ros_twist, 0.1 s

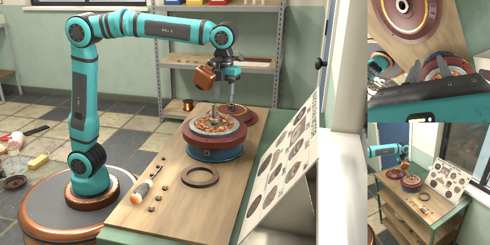R 697 -84 149, 0 -1 -100, 92 -38 0, 41. Base. Camera 832 -1323 620, -21 89 -41, 98 21 -4

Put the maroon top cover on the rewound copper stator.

twist: {linear: {x: 0.026, y: 0.240, z: -0.046}, angular: {x: 0.00, y: 0.00, z: 0.00}}
gripper: {position: 0.041}
cmd_vel: {linear: {x: 0.000, y: 0.000}, angular: {z: 0.00}}
